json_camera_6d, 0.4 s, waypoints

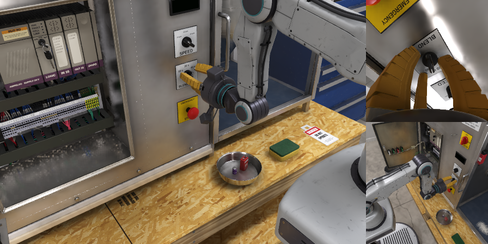R 25 -135 1003, -58 -42 69, -78 5 -63, 38. Camera 1390, -3 -84 -54
{"arm": {"position": [0.025, -0.135, 1.003], "rotation": [-0.230, 0.905, 0.359, -0.779, 0.050, -0.625], "gripper": 0.038}}

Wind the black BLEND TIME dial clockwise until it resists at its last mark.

{"arm": {"position": [0.022, -0.135, 1.001], "rotation": [-0.111, 0.887, 0.449, -0.799, 0.189, -0.571], "gripper": 0.037}}
